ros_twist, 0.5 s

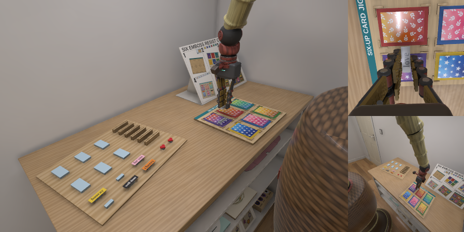R 538 -303 74, 0 1 -100, -100 4 0, 16. Base. Camera 119 435 489, 61 -62 -49, -73 -68 -5

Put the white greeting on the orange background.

twist: {linear: {x: 0.002, y: -0.096, z: -0.042}, angular: {x: 0.00, y: 0.01, z: -0.01}}
gripper: {position: 0.012}
cmd_vel: {linear: {x: 0.000, y: 0.000}, angular: {z: 0.000}}
